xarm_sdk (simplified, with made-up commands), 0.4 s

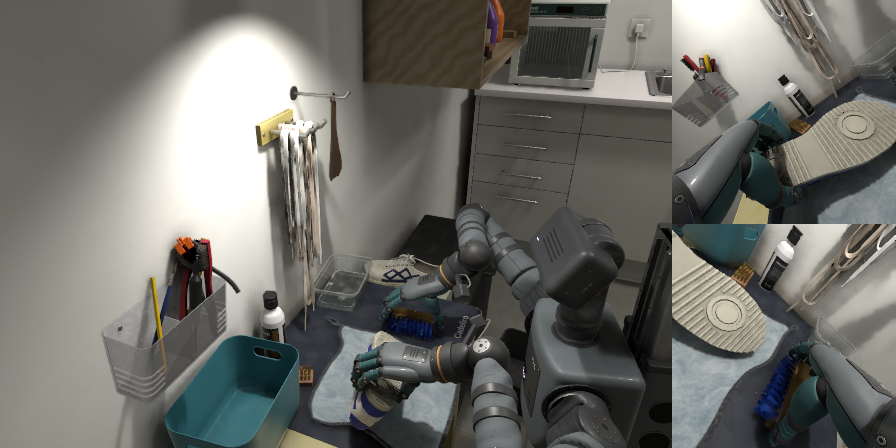R 345 -127 23, 7 -1 -100, 99 -8 7, 96, tips 3 -9 122, 21 118 117, 3 112 122, -15 110 118, -27 97 106. L 392 115 73, 42 -8 -90, -89 16 -43, 60, tips 15 -8 125, 21 -82 125, 4 -84 125, -13 -85 122, -27 -80 109. Camera 317 808 766, 18 -87 -46, -98 -19 -3
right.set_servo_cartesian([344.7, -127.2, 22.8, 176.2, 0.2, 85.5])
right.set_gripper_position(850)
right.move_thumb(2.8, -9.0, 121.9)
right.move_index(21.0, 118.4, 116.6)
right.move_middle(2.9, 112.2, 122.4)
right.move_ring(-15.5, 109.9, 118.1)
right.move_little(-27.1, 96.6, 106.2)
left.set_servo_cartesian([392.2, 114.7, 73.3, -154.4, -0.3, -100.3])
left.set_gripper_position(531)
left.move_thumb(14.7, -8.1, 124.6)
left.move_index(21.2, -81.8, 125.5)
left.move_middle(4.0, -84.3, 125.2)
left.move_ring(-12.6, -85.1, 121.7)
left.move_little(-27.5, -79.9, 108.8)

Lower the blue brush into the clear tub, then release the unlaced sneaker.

right.set_servo_cartesian([354.2, -133.2, 73.4, 175.7, -0.2, 83.7])
right.set_gripper_position(835)
right.move_thumb(0.8, 20.9, 125.1)
right.move_index(20.9, 117.8, 116.0)
right.move_middle(4.5, 97.7, 124.6)
right.move_ring(-14.5, 94.2, 121.3)
right.move_little(-27.0, 98.0, 105.5)
left.set_servo_cartesian([392.8, 114.4, 73.3, -154.3, -0.3, -100.2])
left.set_gripper_position(395)
left.move_thumb(16.6, -17.1, 124.7)
left.move_index(20.2, -77.8, 125.5)
left.move_middle(4.0, -80.8, 125.0)
left.move_ring(-12.6, -83.8, 121.7)
left.move_little(-27.4, -79.1, 108.9)
